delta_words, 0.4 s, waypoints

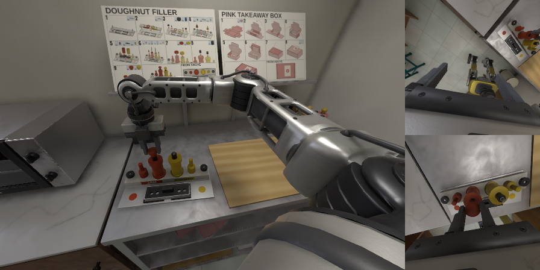R -172 316 345, 0 100 0, 99 0 11, 32. L -335 20 21, 0 100 0, 79 0 61, 110. Base. Head -38 36. Camera 487, 0 59 81, 100 0 0

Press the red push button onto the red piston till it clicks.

R tipaway 0 open 14 L up 1 B500500500 E500500
